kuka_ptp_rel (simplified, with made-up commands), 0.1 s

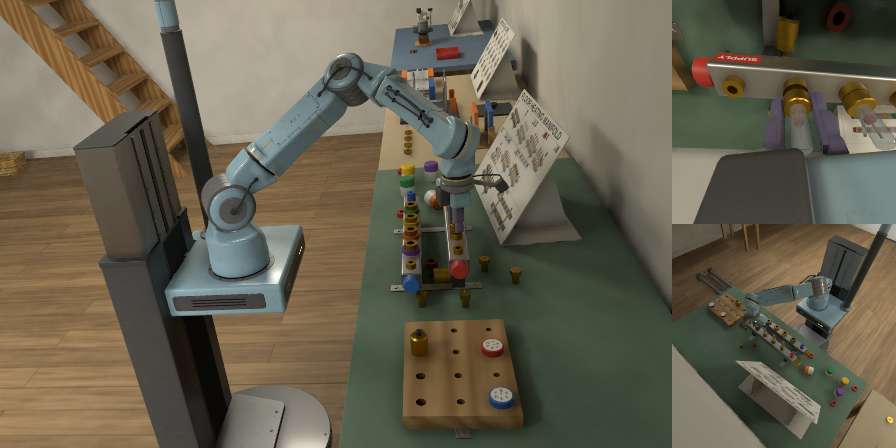R joints -26 52 -65 91 25 83 89, 595 -109 960, 0 0 -100, -30 95 0, 26. Torso joints 488. Base. Camera 538 -1337 1591, -15 89 -44, 99 11 -11

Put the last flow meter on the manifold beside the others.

PTP_REL {A1 -0.18, A2 0.32, A3 -0.47, A4 0.04, A5 0.33, A6 0.35, A7 1.85}
GRIP(0.0)
